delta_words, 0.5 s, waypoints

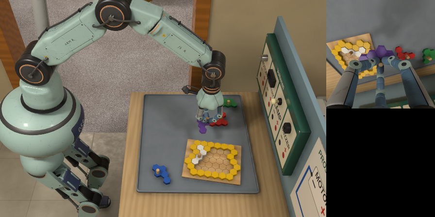R 156 965 871, 0 100 1, 79 -1 62, 6, tips 0 -11 146, 10 6 146, -9 5 146. Base. Camera 1898, 0 72 69, 100 1 0

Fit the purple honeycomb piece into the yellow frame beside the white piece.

R right 30 down 27 near 88 cw 44 close 6t500511494i485492491m515491491 B500500500
